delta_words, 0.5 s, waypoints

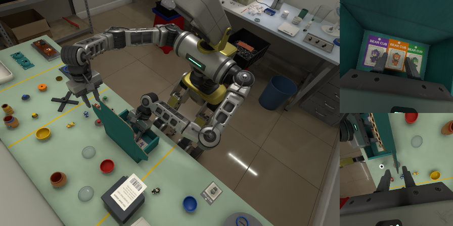R -233 621 486, 11 99 -9, -66 1 -75, 32. L -77 805 442, -33 87 -37, -75 -1 66, 47. Base. Camera 833, 10 80 59, 99 -13 0

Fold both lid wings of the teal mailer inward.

R right 0 tipaway 0 L right 2 up 51 away 2 B500500500
